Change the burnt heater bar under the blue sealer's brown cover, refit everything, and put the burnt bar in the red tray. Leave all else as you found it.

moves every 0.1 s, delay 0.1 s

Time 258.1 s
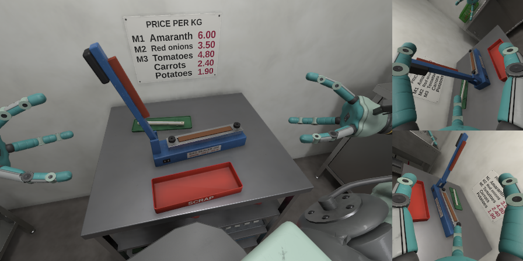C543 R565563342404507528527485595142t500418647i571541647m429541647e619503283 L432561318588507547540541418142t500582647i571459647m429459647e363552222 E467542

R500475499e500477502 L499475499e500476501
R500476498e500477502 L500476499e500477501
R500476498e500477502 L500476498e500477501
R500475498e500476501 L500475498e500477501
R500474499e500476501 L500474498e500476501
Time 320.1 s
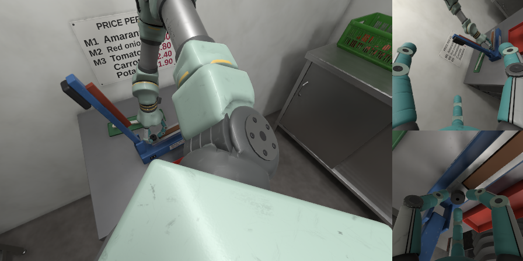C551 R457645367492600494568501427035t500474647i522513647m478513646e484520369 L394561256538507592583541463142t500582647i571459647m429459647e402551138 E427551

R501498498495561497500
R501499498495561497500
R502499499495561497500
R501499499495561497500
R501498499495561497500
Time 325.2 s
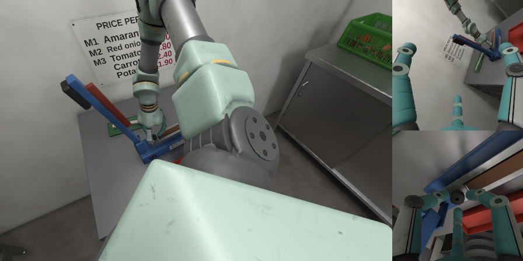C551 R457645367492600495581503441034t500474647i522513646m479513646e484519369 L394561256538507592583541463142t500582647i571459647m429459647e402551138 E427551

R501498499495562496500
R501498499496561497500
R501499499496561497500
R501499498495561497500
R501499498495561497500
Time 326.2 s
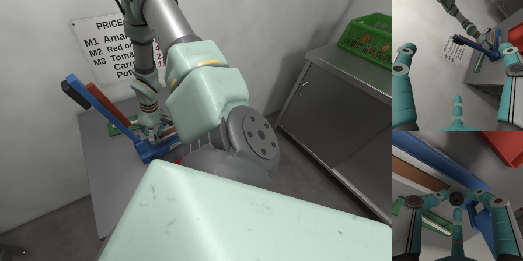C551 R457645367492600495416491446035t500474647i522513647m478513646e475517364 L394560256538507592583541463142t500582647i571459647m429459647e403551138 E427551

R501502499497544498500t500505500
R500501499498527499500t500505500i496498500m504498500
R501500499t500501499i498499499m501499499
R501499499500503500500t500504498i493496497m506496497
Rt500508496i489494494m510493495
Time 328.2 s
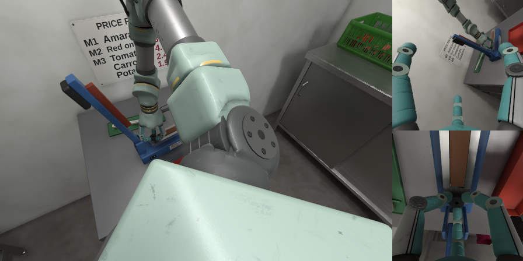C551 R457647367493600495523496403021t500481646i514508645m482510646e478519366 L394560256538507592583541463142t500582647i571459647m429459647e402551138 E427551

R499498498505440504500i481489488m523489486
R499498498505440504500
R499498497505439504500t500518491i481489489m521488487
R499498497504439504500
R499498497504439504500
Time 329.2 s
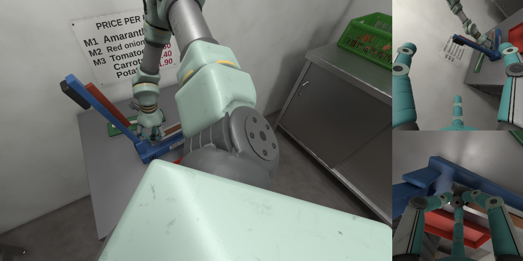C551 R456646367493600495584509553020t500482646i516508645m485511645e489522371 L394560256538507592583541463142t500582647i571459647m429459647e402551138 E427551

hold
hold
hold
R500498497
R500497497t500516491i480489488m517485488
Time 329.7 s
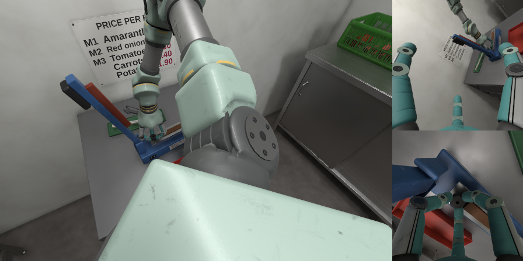C551 R456647367492600495568509572020t500482646i516508645m485511645e489523371 L394560256538507592583541463142t500582647i571459647m429459647e402551138 E427551

R500495496499501500500
R500493496
R500492496
R500492496t500517491i480489488m519485488
R500492496
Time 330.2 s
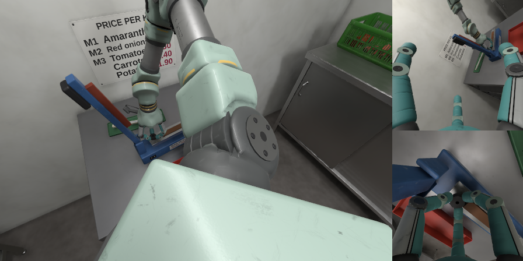C551 R456645367493600495568509572020t500482645i515508645m484511645e491521371 L394560256538507592583541463142t500582647i571459647m429459647e402551137 E427551

R501494497
Rt500512494i486492493m513489492
Ri487493493m512489492
hold
hold
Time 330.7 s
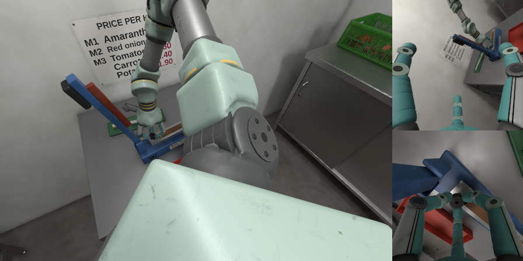C551 R456643367492600495569509572021t500481646i515508645m483510645e491521372 L394560256538507592583541463142t500582647i571459647m429459647e402551138 E427551

R501496499
R501493499
R501488498
R502486498i488492494m515491492
R502486499
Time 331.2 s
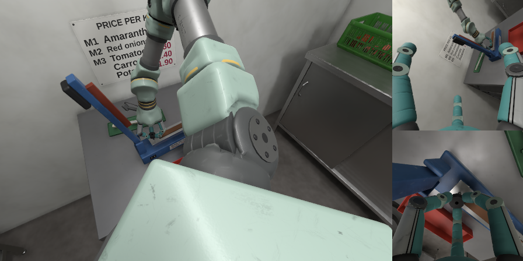C551 R456642366492600494569509572021t500481646i515509645m482509645e493520371 L394560256538507592583541463142t500582647i571459647m429459647e402551138 E427551

R502489499
hold
hold
hold
hold
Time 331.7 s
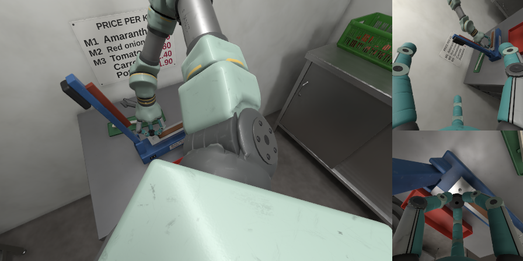C551 R456638366492600494569509572021t500481646i515509646m483510645e495517371 L394560256538507592583541463142t500582647i571459647m429459647e402551138 E427551

R501498500
R501497501
R502495503
R503493505500501500500
R504491508501502500500i488491493
R505489511501503500500
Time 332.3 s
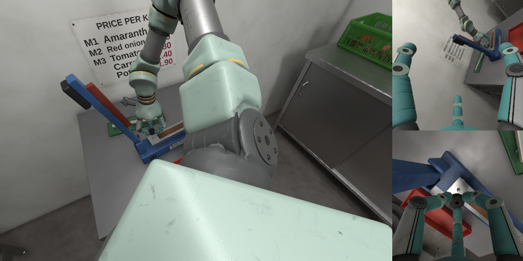C551 R457637368492600494569509572021t500481646i515509646m483510645e497517371 L394560256538507592583541463142t500582647i571459647m429459647e402551138 E427551

R506486513501503500500
R507484514500503500500
R509482516500504499500
R511481518500505499500
R512479521500506499500e518492498
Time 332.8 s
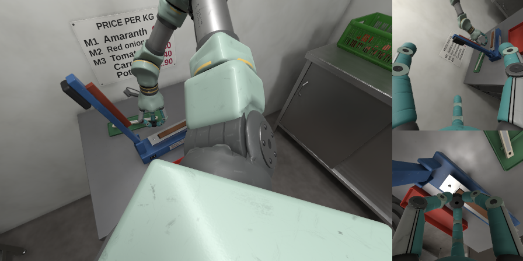C551 R460630375493600495573509567021t500481646i515508646m483510645e507514372 L394560256538507592583541463142t500582647i571459647m429459647e402551138 E427551

R515477522500506499500e519491497
R517474523501507499500
R520473523501508499500
R524472524501509499500
R528471524500511499500
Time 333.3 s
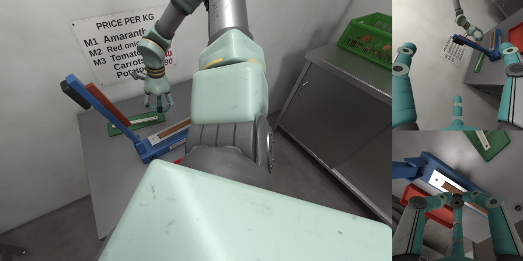C551 R466621385493600497580508560021t500481646i515508646m483510645e515510370 L394561256538507592583541463142t500582647i571459647m429459647e402551138 E427551

R531471524500512499500e528490492
R535473522501513499500e530492492
R538476520501514499500e532495491
R540479516501514499500e532497491
R540483512500515498500e533501491
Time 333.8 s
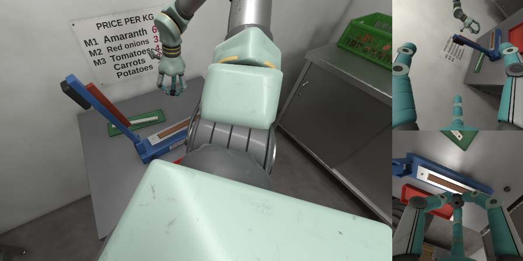C551 R480609396493600498590507544021t500481646i515508646m483510645e529506366 L394561256538507592583541463142t500582647i571459647m429459647e402551138 E427551

R540488508500515498500e534504492
R539493504500515498500e534508493
R536499500500514499500e534512493
R533503496500513499500e533515493
R530508493500512499500e531519494
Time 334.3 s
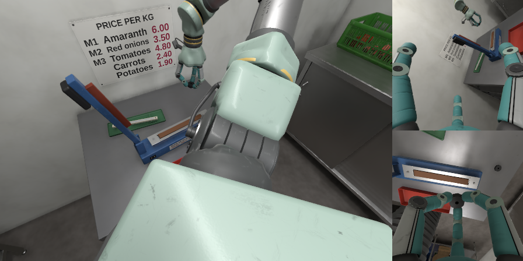C551 R497605400495600500597505522021t500481646i515508646m483510645e546508362 L394561256538507592583541463142t500582647i571459647m429459647e402551138 E427551

R527511491500512498500e529521495
R524515489500512498500e527524496
R524517489500511498500e526525496
R526520490500511499500e525525495
R530522492500512499500e525525493
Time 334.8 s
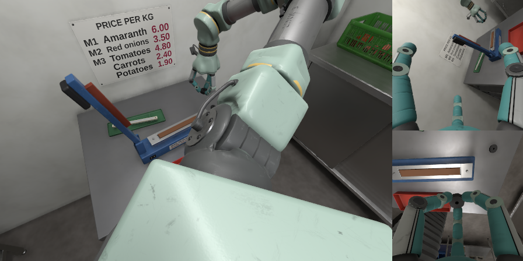C551 R509611397497600500600503503021t500481646i515508646m483510645e560517359 L394560256538507592583541463142t500582647i571459647m429459647e402551138 E427551

R534525494500513499500e525525491
R539526496500513499500e525525489
R542527496500513499500e525525487
R544527495500513499500e524522485
R544528493500512499500e523523484
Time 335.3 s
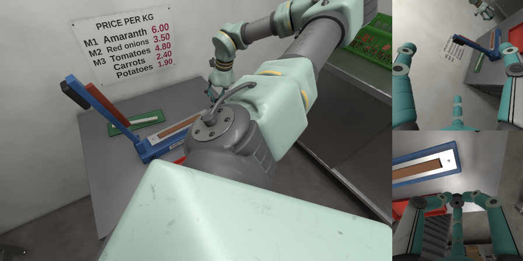C551 R525623395498600501599502483021t500481646i515508646m483510645e572528354 L394561256538507592583541463142t500582647i571459647m429459647e402551138 E427551

R543528491500512499500e522522483
R541529489500511499500e522525482
R539530486500510500500t500513494i488492494e520524482
R537529484500509500500e519525481
R534529483500509500500e517523481
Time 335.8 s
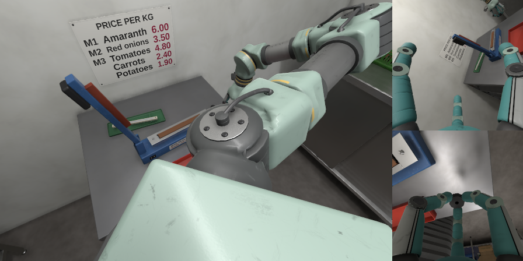C551 R546638390499600500593501464021t500481646i516508646m483510645e584541344 L393561256538507592583541463142t500582647i571459647m429459647e402551138 E427551

R530527482500508499500e515523482
R527525482500507499500e514521481
R523523483500506500500e512518483
R519521484500505500500
R515516485500504500500e508514486
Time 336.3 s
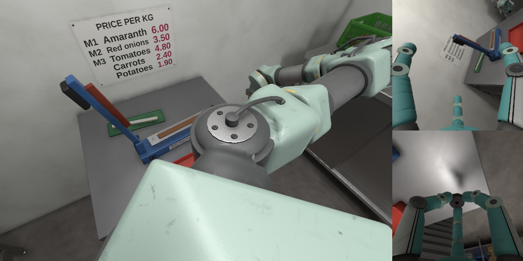C551 R557650384500600500589500454021t500482646i516508646m483510645e590549337 L393561256538507592583541463142t500582647i571459647m429459647e401551138 E427551

R511513488500503500500e506513489
R508509490500503500500e505511490
R505505494
hold
hold
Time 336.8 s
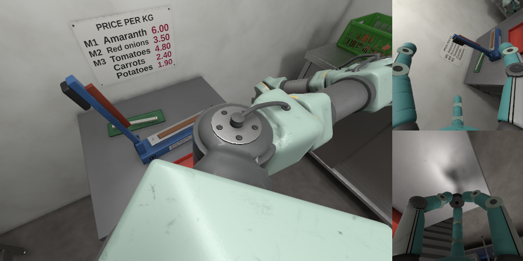C551 R562657379500600500586500449021t500482646i516508646m483510645e593555332 L393561256538507592583541463142t500582647i571459647m429459647e401551138 E427551

hold
hold
R501501499t500512494i489493494m513491493
R501504499t500510495i491494495m511492494
R500511499i492495496m510492495
R500516499t500509496i493495497m509493496
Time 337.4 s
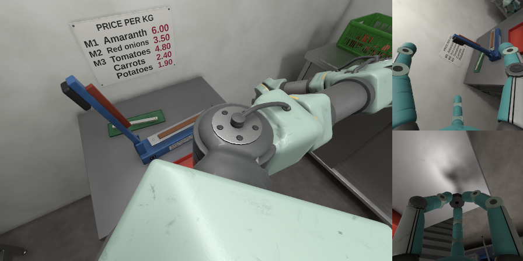C551 R562658379500600500586500449021t500481646i516508646m483510645e592557332 L393561256538507592583541463142t500582647i571459647m429459647e401551138 E427551

R500519499i494495497m508493496
R501519499t500508496
R500515499i494496497m508494496
R500510499t500506497i496497498m506495497
Rt500502499i499499499m502498499
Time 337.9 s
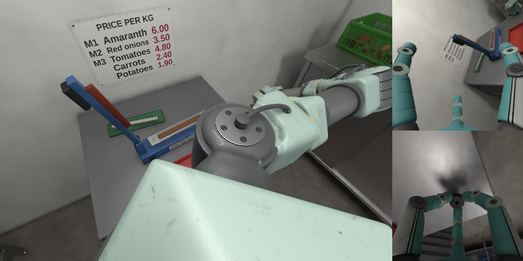C551 R562666379500600500586500449022t500481645i516508646m483510646e591562333 L393561256538507592583541463142t500582647i571459647m429459647e401551138 E427551

Rt500499500i501500500m499500500
Rt500498500i502501500m498501500
Rt500497500i503502500m497502500
Rt500496500i504502500m496502500
Rt500494500i507504500m495503500
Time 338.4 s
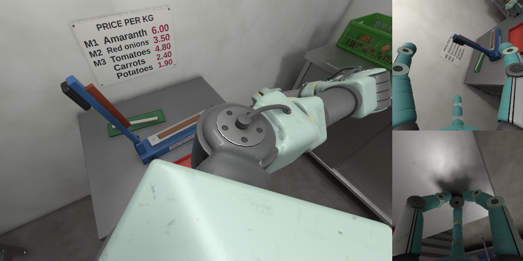C551 R562667379500600500586500449027t500479646i518510646m481512646e591562334 L393561256538507592583541463142t500582647i571459647m429459647e401551138 E427551

Rt500494501m496502501
Ri504503501
hold
R501498499
Rm499500500
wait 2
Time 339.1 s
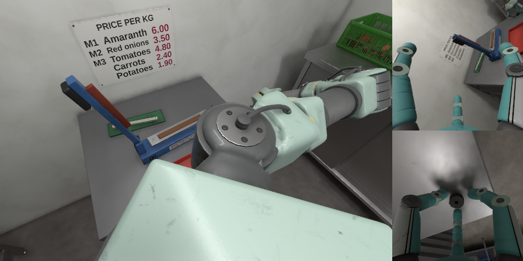C551 R562667379500600500586500449041t500472647i525514647m475514647e591562334 L393561256538507592583541463142t500582647i571459647m429459647e401551138 E427551

R500489499
R499480499t500496500i503502500m497502500
R493474499499501502500t500488500i510506500m490506500e503487498
R484475500498502506500t500482500i515509500m485509500
R472477502496504516500
R463478503494505524500
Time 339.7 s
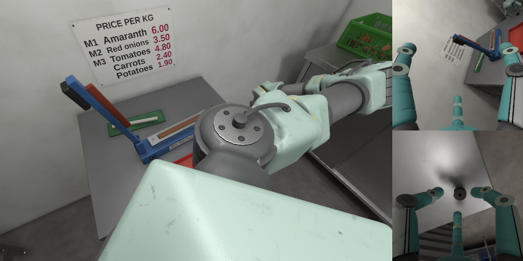C551 R558658379495600499585503448066t500458647i535520647m465520647e592558332 L393561256538507592583541463142t500582647i571459647m429459647e401551138 E427551

R459481503492507531500e503524489
R457483503491507532500e500532491
R450483504490509529500e496531497
R442481504490510522500e491525507
R434480505491511511500e487515517
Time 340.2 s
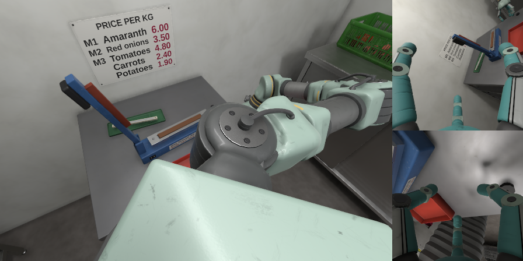C551 R539651380456589490573529438077t500453647i540523647m460523647e592567329 L393560256538507592583541463142t500582647i571459647m429459647e401551138 E427551

R430480504493511501500
R433482504496511488500
R439484502499510478500e466470555
R445487501503508471500e452465564
R448489501505508468500e439468566
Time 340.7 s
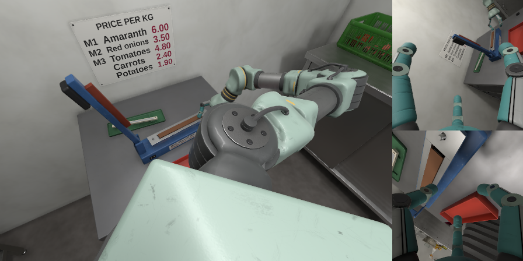C551 R509643382457590489562521424077t500453647i540523647m460523647e583565344 L393561256538507592583541463142t500582647i571459647m429459647e401551138 E427551

R450492501506507470500e428475563
R452494502506507474500e422483555
R462498501504505483500
R474501500502503491500
R489501499
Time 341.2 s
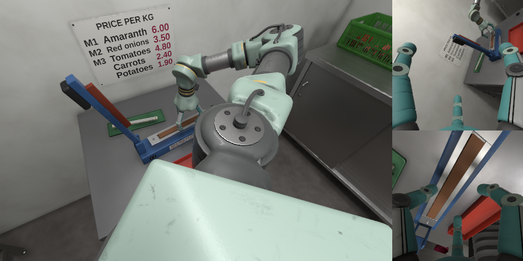C551 R488641383498600499558501419077t500453647i540523647m460523647e554554369 L394561256538507592583541463142t500582647i571459647m429459647e402551138 E427551

R497499499
hold
hold
hold
hold
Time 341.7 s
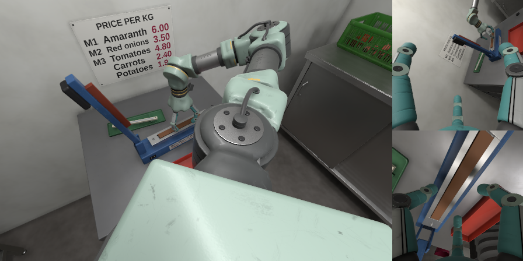C551 R485641384500600500557500418077t500453647i540523647m460523647e549554372 L394560256538507592583541463142t500582647i571459647m429459647e402551138 E427551

hold
R501501499
R501505499
R501512499500501500500
R501517499
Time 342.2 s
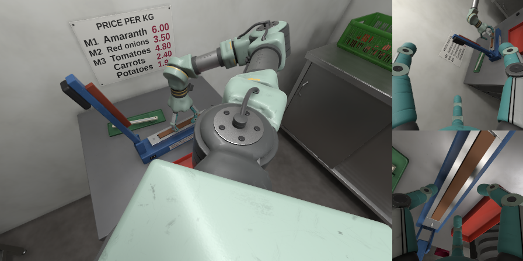C551 R485642384500600500558500418077t500453647i540523647m460523647e549554372 L394561256538507592583541463142t500582647i571459647m429459647e402551138 E427551

R501520499
R501520499
R501516499
R501510499
hold
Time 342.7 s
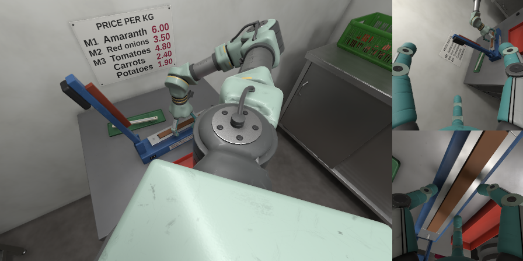C551 R485652384500600499557499418077t500453647i540523647m460523647e544554374 L394561256538507592583541463142t500582647i571459647m429459647e402551138 E427551

hold
hold
R500499499t500504500i496498500m504498500
Rt500505500i495497500
Rt500505500m504497500
Rt500505500i496498500m504497500
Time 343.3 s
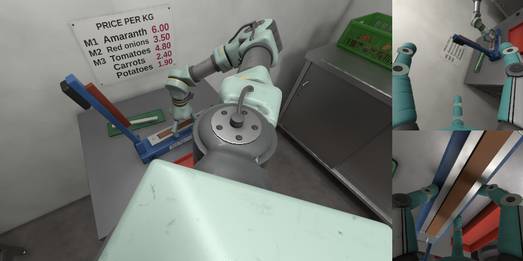C551 R485653384500600500557500418072t500456647i538522647m462522647e543554374 L394561256538507592583541463142t500582647i571459647m429459647e402551138 E427551

Ri496497499m504497499
Rt500504499i494496498m506496499
hold
Rt500506499i494496499m506496499
hold
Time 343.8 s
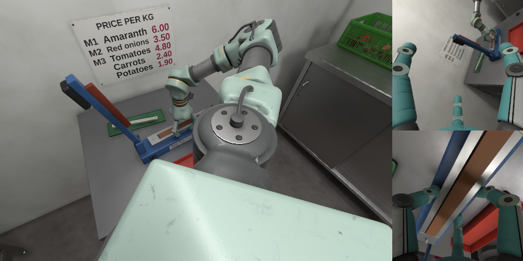C551 R485653384500600500557500418064t500458646i533520646m467520646e543554374 L394561256538507592583541463142t500582647i571459647m429459647e402551138 E427551

hold
hold
R501496499
R501493499
R501489499
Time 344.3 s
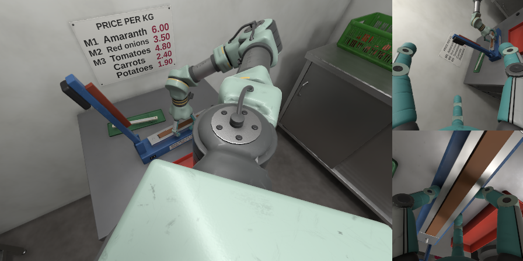C551 R485652384500600500557499418061t500459647i531520646m468520646e543554374 L394561256538507592583541463142t500582647i571459647m429459647e402551138 E427551

R501487498
R500485498t500505499i498497499m502497499
R500485498t500504499
R500487499
R501491499t500505499
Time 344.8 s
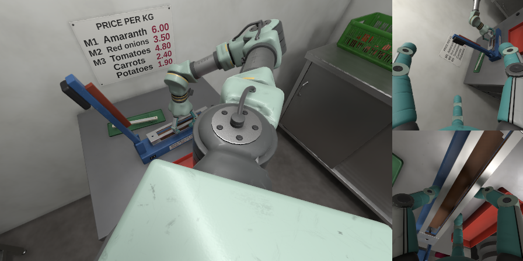C551 R485647384500600500557500418061t500458647i531520646m468520646e546554373 L394561256538507592583541463142t500582647i571459647m429459647e402551138 E427551

R501494499
hold
hold
hold
R505495500500498500500
R512491503500495500500
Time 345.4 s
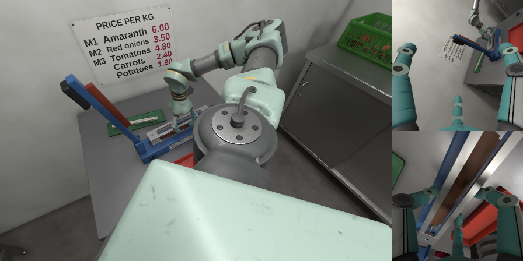C551 R485646384500600500557499418061t500458647i531520646m469520646e547554373 L394561256538507592583541463142t500582647i571459647m429459647e402551138 E427551

R524486508501489500500
R536481512501483500500
R551479518500472500500
R561478522500463500500
R569483524500454500500e535476476
